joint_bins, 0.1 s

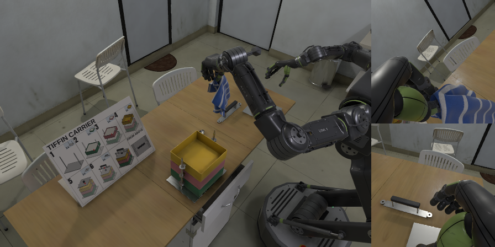R joints 68 46 -68 128 45 -69 89, 458 -50 241, 7 49 -87, 100 0 8, 66, tips 15 6 124, 21 87 125, 4 87 125, -13 88 122, -27 89 109. L joints 134 74 -106 90 109 -66 1, 503 380 444, 16 -18 -97, -93 30 -21, 0, tips 15 -37 126, 21 -49 125, 5 -48 126, -13 -47 122, -28 -49 109. Torso joints 400. Base. Camera -43 1105 1058, 50 -52 -69, -71 -71 1

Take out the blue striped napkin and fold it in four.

126 118 127 123 123 130 134 175 128 128 128 128 128 128 128 128 128 128 128 128 128 128 128 128 128 124 141 117 128 152 0 128 128 128 128 128 128 128 128 128 128 128 128 128 128 128 128 128 128 128
